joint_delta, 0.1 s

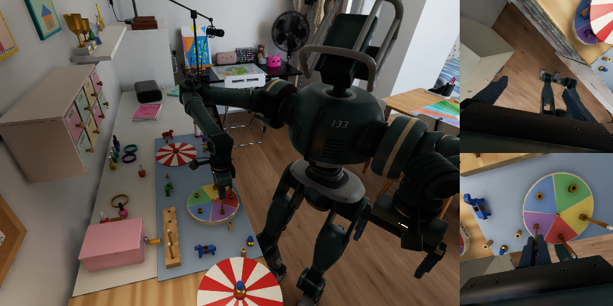R joints 102 48 -105 122 -87 81 -78, 377 -173 125, 0 0 -100, -50 -87 0, 7. L joints -16 120 31 122 -60 85 -138, 344 303 268, 0 0 -100, 0 -100 0, 110. Torso joints 417. Base. Camera 795 296 744, -57 -58 -58, -71 70 -1

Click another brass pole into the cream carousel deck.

R491506496506486488502493 B500500500
